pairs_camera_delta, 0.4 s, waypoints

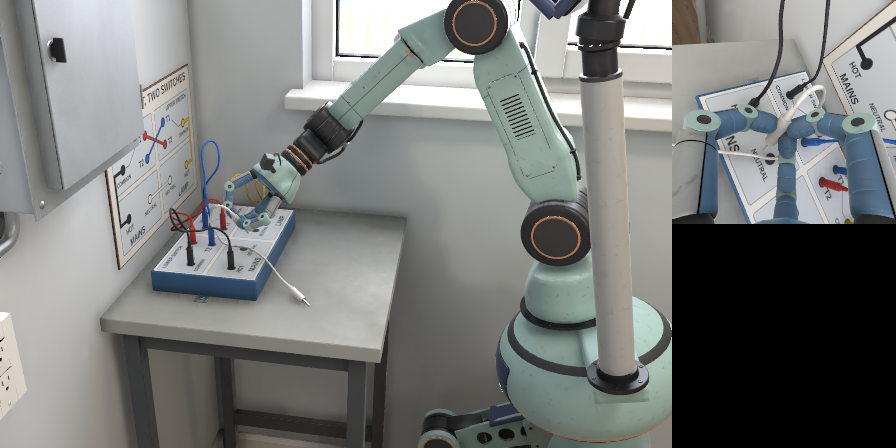R -187 -2 1290, -69 71 -11, -55 -42 72, 7, tips 0 -15 132, 8 7 130, -6 7 130. Base. Camera 1465, 1 -90 -43

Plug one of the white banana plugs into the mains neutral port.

position x=-18 y=+10 z=+20 rotation rx=+4.5 ry=-8.8 rz=+6.4 grip=-7 thumb thumb_x=+0 thumb_y=+8 thumb_z=-5 index index_x=-6 index_y=-6 index_z=-5 middle middle_x=+5 middle_y=-7 middle_z=-5 | base forward=+0 left=+0 turn_left=+0.0
